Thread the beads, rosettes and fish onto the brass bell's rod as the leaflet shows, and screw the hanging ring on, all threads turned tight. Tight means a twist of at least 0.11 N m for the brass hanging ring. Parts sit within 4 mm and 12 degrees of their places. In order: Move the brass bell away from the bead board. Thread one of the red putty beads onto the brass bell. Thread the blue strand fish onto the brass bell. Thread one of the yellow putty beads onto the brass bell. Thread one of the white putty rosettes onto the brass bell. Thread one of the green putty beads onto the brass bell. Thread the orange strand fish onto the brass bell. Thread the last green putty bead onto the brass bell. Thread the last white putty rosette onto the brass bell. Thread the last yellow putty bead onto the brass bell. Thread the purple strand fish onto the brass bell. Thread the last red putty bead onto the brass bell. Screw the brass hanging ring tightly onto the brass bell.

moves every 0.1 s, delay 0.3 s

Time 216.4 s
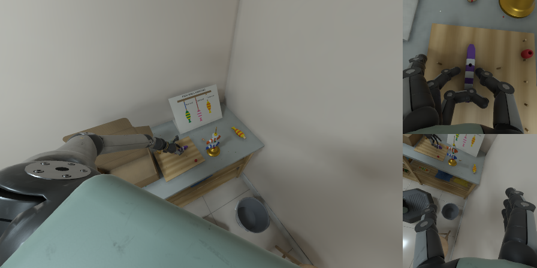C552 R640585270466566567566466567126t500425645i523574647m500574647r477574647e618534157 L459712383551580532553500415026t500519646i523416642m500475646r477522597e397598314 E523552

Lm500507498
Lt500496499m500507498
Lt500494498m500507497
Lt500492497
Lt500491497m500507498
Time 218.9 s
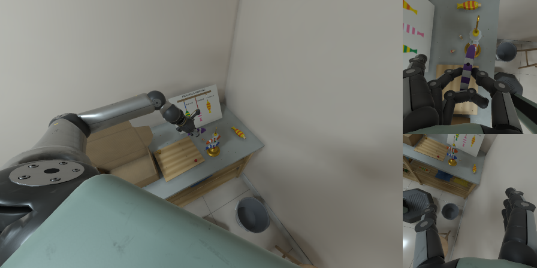C552 R640585270466566567566466567126t500425645i523574647m500574647r477574647e618534157 L494644372544585528549503413012t500510645i523416642m500481645r477522597e395587320 E523552

L518507533501501496500
L508511526501501496500
L501508515501500497500
L499504507
L499502502
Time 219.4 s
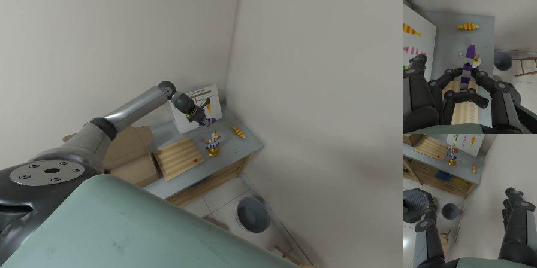C552 R640585270466566567566466567126t500425645i523574647m500574647r477574647e617534156 L507641386552581528547500412012t500510645i523416642m500481645r477522597e408592326 E523552

hold
L499500500
hold
hold
L505499494501500500500
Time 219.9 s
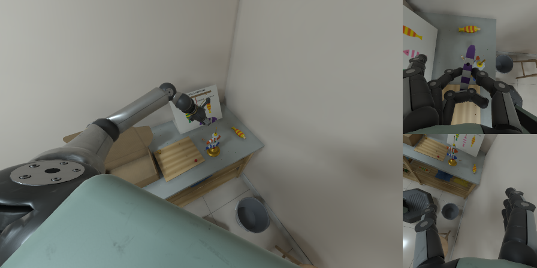C552 R640585270466566567566466567126t500425645i523574647m500574647r477574647e618534157 L508642389553580528547500412012t500510645i523416642m500481645r477522597e409593326 E523552

L513499489501499500500
L517500487501499501500
L517500487501499501500
L513500490501499501500
L509502492
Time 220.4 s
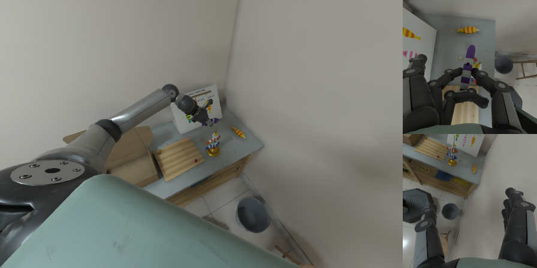C552 R640585270466566567566466567126t500425645i523574647m500574647r477574647e618534157 L513643386552580530548501412012t500510645i523416642m500481645r477522597e412595326 E523552

L504504495
L499506498
L498506499
L499505500
L499503500
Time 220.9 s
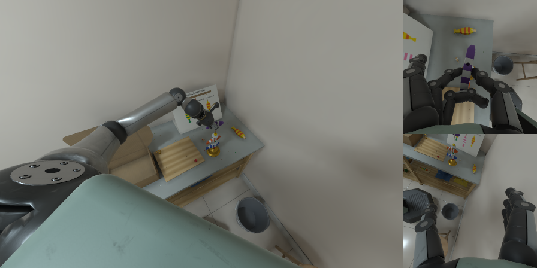C552 R640585270466566567566466567126t500425645i523574647m500574647r477574647e618534157 L517645382551581531549503413012t500510645i523416642m500481645r477522597e415597326 E523552

hold
hold
hold
L499503499501499500500
L499507498502498500500
L499511498
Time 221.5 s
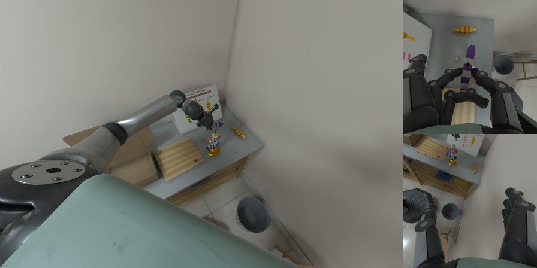C552 R640585270466566567566466567126t500425645i523574647m500574647r477574647e618534157 L517646382551581531549503413012t500510645i523416642m500481645r477522597e415598326 E523552

L498513499
L498515500
L498516500
L499514499
L499513499
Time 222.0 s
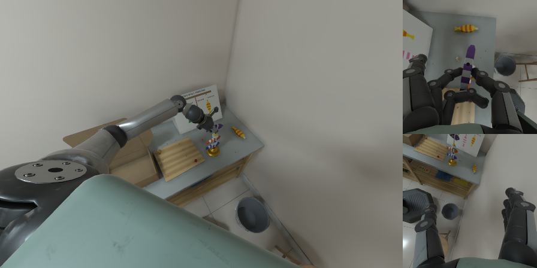C552 R640585270466566567566466567126t500425645i523574647m500574647r477574647e618534157 L517652382550580533550504414012t500510645i523416642m500481645r477522597e414601323 E523552

L498511499
L498508499
Le500498502
hold
L498499500
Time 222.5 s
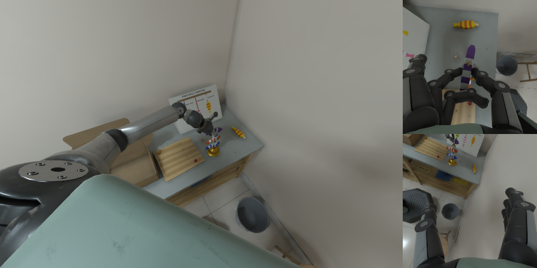C552 R640585270466566567566466567126t500425645i523574647m500574647r477574647e618534157 L517660382550580533550504414012t500510645i523416642m500481645r477522597e415603321 E523552

hold
hold
Lt500505499m500496500
Lt500504499
Lt500504499m500497499
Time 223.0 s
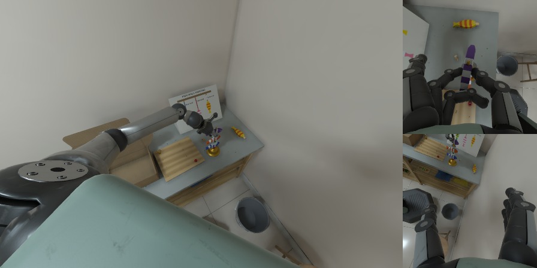C552 R640585270466566567566466567126t500425645i523574647m500574647r477574647e618534157 L517660382550580533550504414012t500510645i523416642m500481645r477522597e414602322 E523552

Lt500505499m500496499
Lt500507500m500494501
Lt500508501m500493501
Lm500493501
Lm500495501
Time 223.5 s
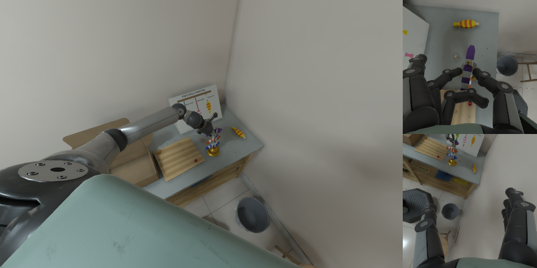C552 R640585270466566567566466567126t500425645i523574647m500574647r477574647e618534157 L517660382550580533550504414021t500516644i523416642m500476644r477522597e414602322 E523552

hold
Lm500498501
hold
hold
L494490494
L488479489
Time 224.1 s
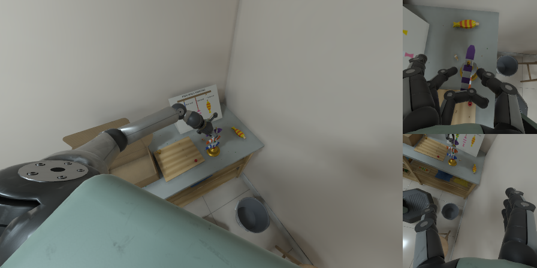C552 R640585270466566567566466567126t500425645i523574647m500574647r477574647e618534157 L517660382550580533550504414037t500522645i523416642m500468646r477522597e414602322 E523552

L482473485
L478474483500501501500
L470486478499504501500
L463503474499506500500
L465527476499507500500
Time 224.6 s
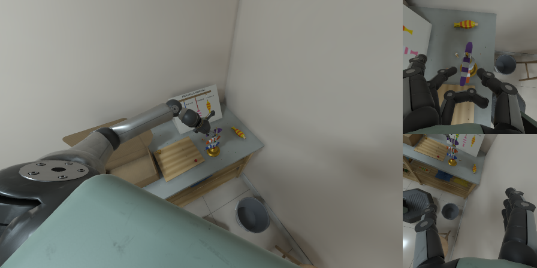C552 R640585270466566567566466567126t500425645i523574647m500574647r477574647e618534157 L511650377550580533550505414037t500522645i523416642m500468646r477522597e406598321 E523552

L471544480499508500500
L478554484498508500500e486505482
L481558487499507499500e493508485
L485556490500507499500
L486556490499507500500
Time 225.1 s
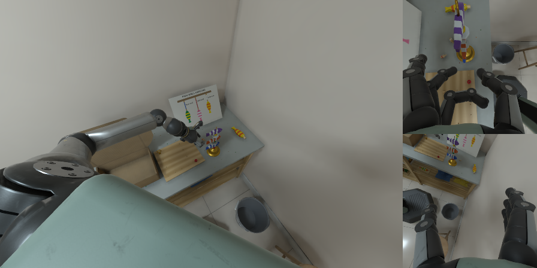C552 R640585270466566567566466567126t500425645i523574647m500574647r477574647e618534157 L496663366553581526539503408037t500522645i523416642m500468646r477522597e393596312 E523552

L489548492499506500500
L491541492500505500500
L494527495500503500500
L496517496500502500500
L497507499
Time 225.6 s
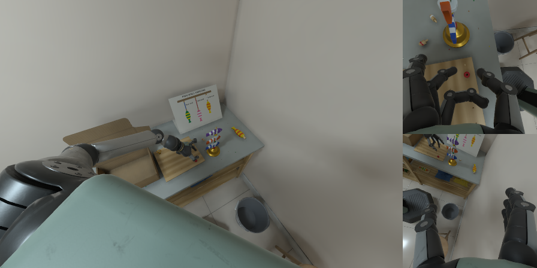C552 R640585270466566567566466567126t500425645i523574647m500574647r477574647e618534157 L489692361556581517528502404037t500522645i523416642m500468646r477522597e393603306 E523552

L498504499
hold
hold
L499499499
hold
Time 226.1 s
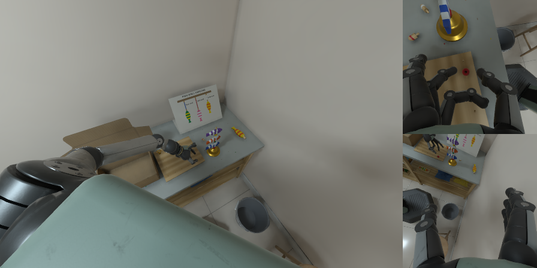C552 R640585270466566567566466567126t500425645i523574647m500574647r477574647e618534157 L488700360556581516525502403037t500522645i523416642m500468646r477522597e396606305 E523552

Lt500492500
Lt500491500
hold
hold
hold
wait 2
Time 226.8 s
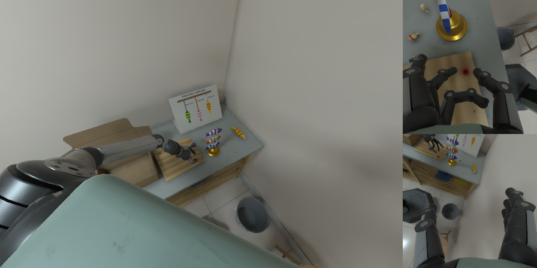C552 R640585270466566567566466567126t500425645i523574647m500574647r477574647e618534157 L487700360556581516525502403029t500515645i523416642m500468646r477522597e395606305 E523552

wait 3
L499509500
L499519500
L499522499
L499521499
L499519499
L499515500
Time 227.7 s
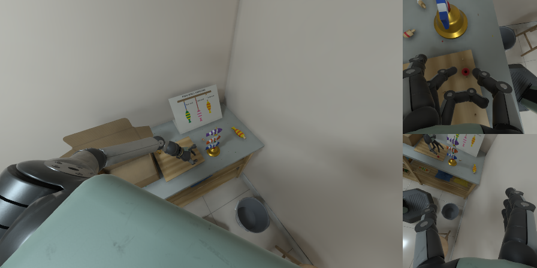C552 R640585270466566567566466567126t500425645i523574647m500574647r477574647e618534157 L487706360556581516525502403028t500513645i523416642m500468646r477522597e399609304 E523552

L499511500
L499508499e505502503
L499505499
L498503500
hold
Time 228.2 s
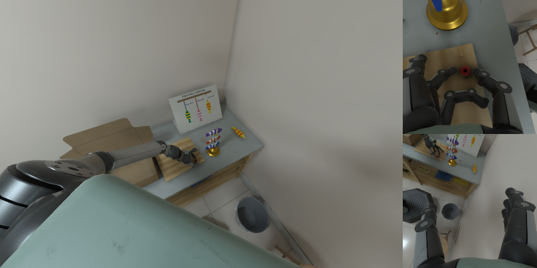C552 R640585270466566567566466567126t500425645i523574647m500574647r477574647e618534157 L488714360556581516525501403028t500513645i523416642m500468646r477522597e403612304 E523552

L499501500500500500500t500499501
hold
Lt500499501
Lt500499501
Lm500504501
L499502500t500500501
Lt500501500m500504500
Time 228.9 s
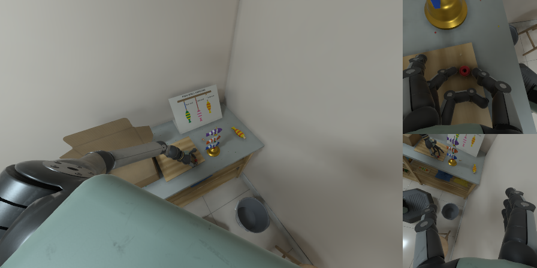C552 R640585270466566567566466567126t500425645i523574647m500574647r477574647e618534157 L488714360557581515525501403027t500513645i523416642m500468646r477522597e403612305 E523552

Lt500501499m500505500
L499502500t500502499m500505500
Lt500502499m500505500
Lt500502499m500505499
Lt500502500
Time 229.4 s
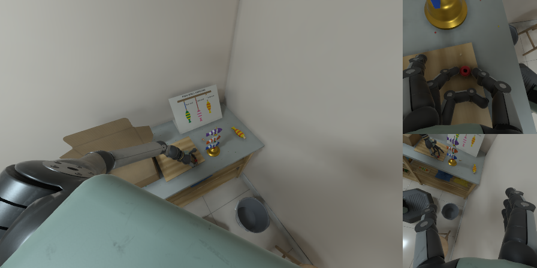C552 R640585270466566567566466567126t500425645i523574647m500574647r477574647e618534157 L488714360557581515525501403022t500513645i523416642m500473647r477522597e403612305 E523552

Lt500501501m500503500
Lt500498501m500504500
Lt500495500m500504500
Lt500495500m500505499
Lt500494500m500506499
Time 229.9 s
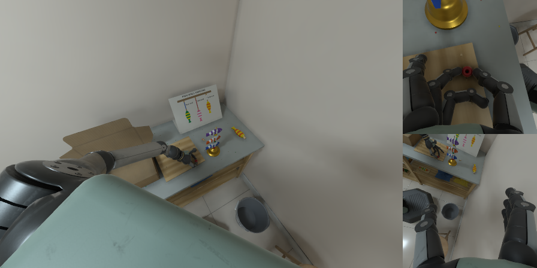C552 R640585270466566567566466567126t500425645i523574647m500574647r477574647e618534157 L488715360557581516525501403019t500514644i523416642m500478647r477522597e403612305 E523552

Lt500495500m500507498
Lt500496500
Lt500498500
Lt500499499
Lt500499498
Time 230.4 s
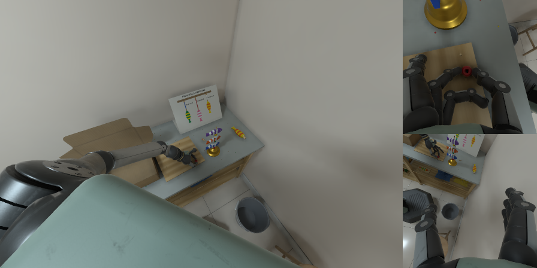C552 R640585270466566567566466567126t500425645i523574647m500574647r477574647e618534157 L488714360557581515525501403017t500512646i523416642m500477647r477522597e403612305 E523552

Lt500500498
L499497499t500500497
L499490499
L499480500t500498499
L499471500t500496500m500504498
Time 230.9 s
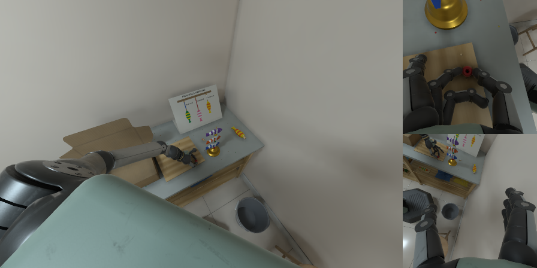C552 R640585270466566567566466567126t500425645i523574647m500574647r477574647e618534157 L487714360556581515525501403018t500514645i523416642m500479647r477522597e403612304 E523552

L499463508500500499500t500495501m500503499
L501457519m500502499
L504452526499500498500t500494500m500501499
L505448528t500494500e498480518
L506446525500501498500e499479519
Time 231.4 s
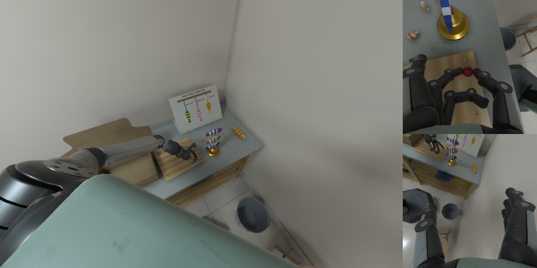C552 R640585270466566567566466567126t500425645i523574647m500574647r477574647e618534157 L488697364557581516525502403017t500514645i523416642m500479646r477522597e397605307 E523552

L508444523
L510442520
L512443517
L517444515500500501500
L522446514
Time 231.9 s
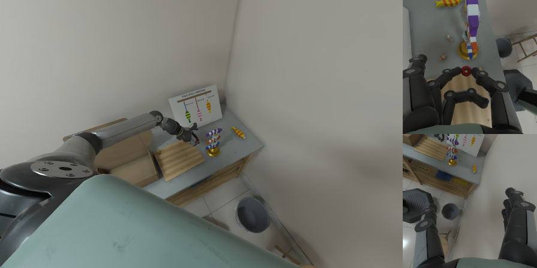C552 R640585270466566567566466567126t500425645i523574647m500574647r477574647e618534157 L492667377559579516525501403017t500511646i523416642m500476646r477522597e396595315 E523552

L526459513500500501500
L531475512500500502500
L527491509
L517500506500500501500
L508503502
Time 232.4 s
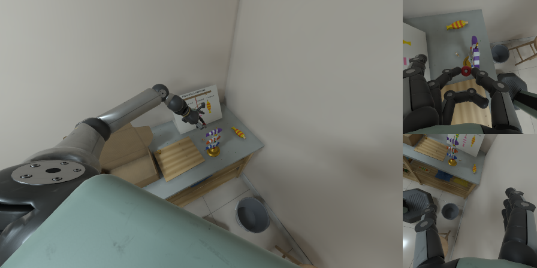C552 R640585270466566567566466567126t500425645i523574647m500574647r477574647e618534157 L503644385558580516525501403017t500511646i523416642m500476646r477522597e403590324 E523552

L503502500
L500501500
hold
hold
L501499499
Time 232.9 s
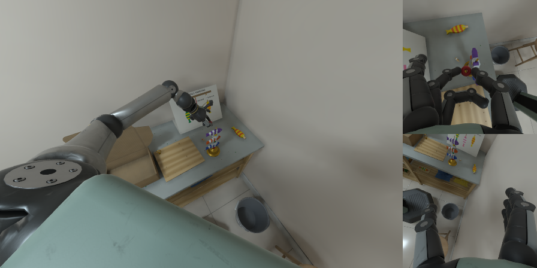C552 R640585270466566567566466567126t500425645i523574647m500574647r477574647e618534157 L510644387557581516525501403017t500511646i523416642m500476646r477522597e413591329 E523552

L508500495
L516500491
L519501489e511502504
L516501491
L509503494
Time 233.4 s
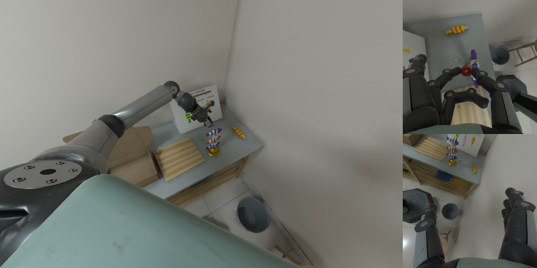C552 R640585270466566567566466567126t500425645i523574647m500574647r477574647e618534157 L514645385557581516525501403017t500511646i523416642m500476646r477522597e415592329 E523552

L503506497
L499508499
L498507499
L498504499
hold
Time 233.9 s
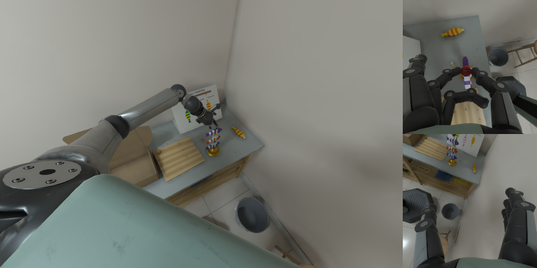C552 R640585270466566567566466567126t500425645i523574647m500574647r477574647e617534157 L519647383557581516525501403017t500511646i523416642m500476646r477522597e417593330 E523552

hold
L499505500
L499510500
L498511499
L498508499
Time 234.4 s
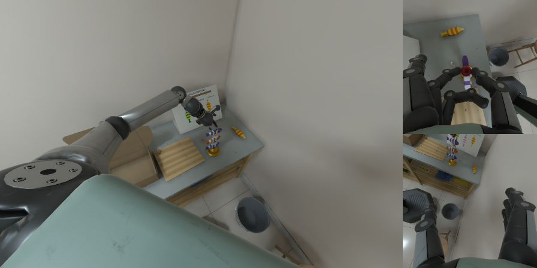C552 R640585270466566567566466567126t500425645i523574647m500574647r477574647e618534157 L519649383557581516525501403017t500511646i523416642m500476646r477522597e417594329 E523552

L498505499
hold
L499499500
hold
Lt500505499m500495500
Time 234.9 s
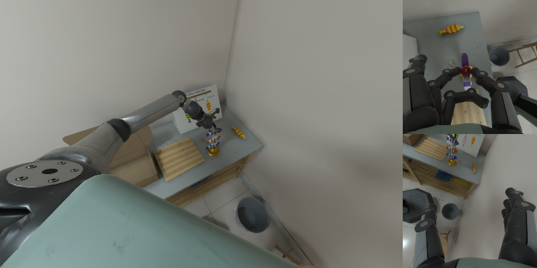C552 R640585270466566567566466567126t500425645i523574647m500574647r477574647e618534157 L519654383557581516525501403017t500511646i523416642m500476646r477522597e418596328 E523552

Lt500504499
Lt500504499
Lt500504499m500495500
Lt500505499m500495500
Lt500506500
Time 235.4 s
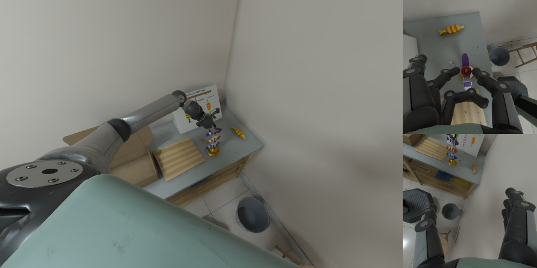C552 R640585270466566567566466567126t500425645i523574647m500574647r477574647e618534157 L519653383557581516525501403025t500514645i523416642m500472647r477522597e418596328 E523552

Lt500506500m500498500
hold
Lt500503500
hold
hold
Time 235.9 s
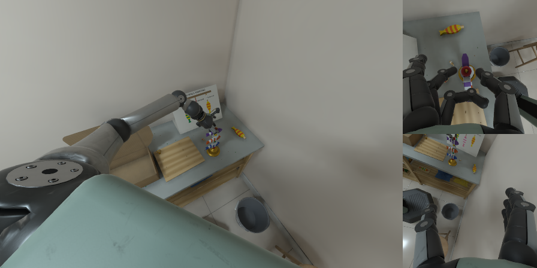C552 R640585270466566567566466567126t500425645i523574647m500574647r477574647e618534157 L519653383557581516525501403036t500521645i523416642m500467647r477522597e418596328 E523552

L493491497
L488483494
L484479493
L484479493
L487482494
L492488496
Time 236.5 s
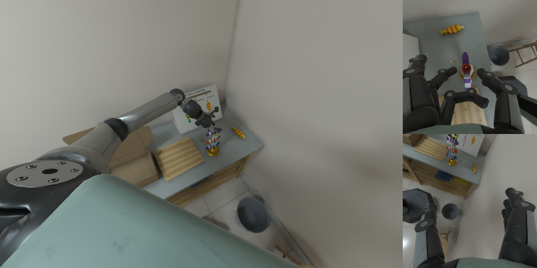C552 R640585270466566567566466567126t500425645i523574647m500574647r477574647e617534156 L516649381557581516525502403038t500523645i523416642m500467647r477522597e413594328 E523552

L496494498
hold
hold
hold
L487498496500501502500t500515499i500481487m500491497r500490524
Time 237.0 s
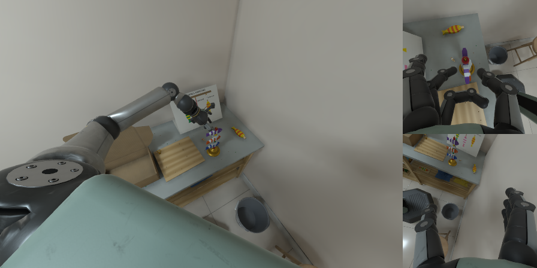C552 R640585270466566567566466567126t500425645i523574647m500574647r477574647e618534157 L512642380557581516525502403038t500523645i523416642m500467647r477522597e410591327 E523552

L474499492501501505500t500517493m500494493r500439552
L462506491502502508500t500512488m500499489r500377527
L452515493502503511500t500502485m500506487r500387504
L448524496501504513500t500496489m500508491
L449530498501504514500t500495493m500509495
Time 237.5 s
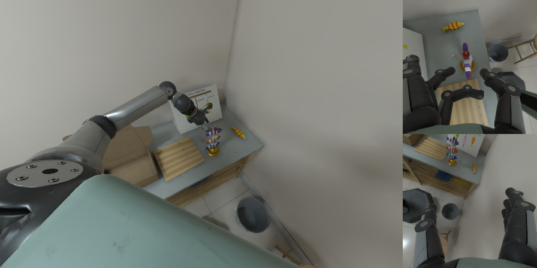C552 R640585270466566567566466567126t500425645i523574647m500574647r477574647e617534156 L507642378554583516524503403051t500532644i523402633m500463644r477510625e406590326 E523552

L453533501501503514500t500496497m500503498
L455534502500503515500t500498499m500503499e496496499
L456536502500504517500t500496502m500504500
L457536502500504517500t500502503m500507499
L456539502499504519500t500496500i500503502m500511497r500503502
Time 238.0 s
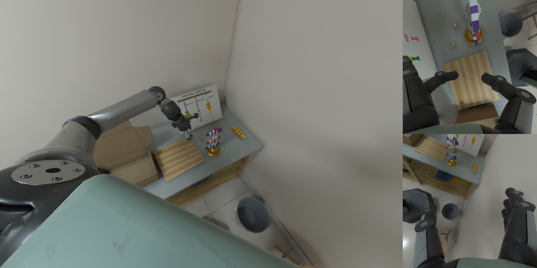C552 R640585270466566567566466567126t500425645i523574647m500574647r477574647e618534157 L478659377531594515515511402039t500529627i523397629m500473631r477398629e397586322 E523552

L457538502499504520500t500497500i500500499m500501500r500500499
L458538502498504520500t500495498i500501500m500503499r500501500
L459538502498504521500t500498500i500498498m500495502r500498498
L459538502497504522500r500499500
L460536500497503522500i500499500
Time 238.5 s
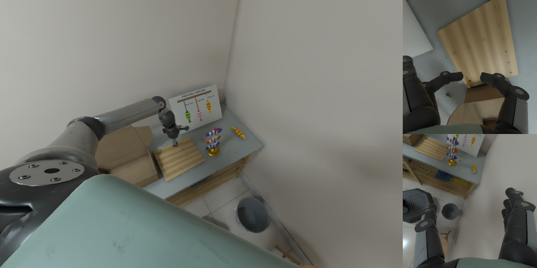C552 R640585270466566567566466567126t500425645i523574647m500574647r477574647e618534157 L456678378502599512504512401028t500527629i523400631m500481629r477400631e400588323 E523552

L464530499497503519500i500499500r500499500
L471523498498503516500
L480516497499502511500
L488509497499501507500
L493504498
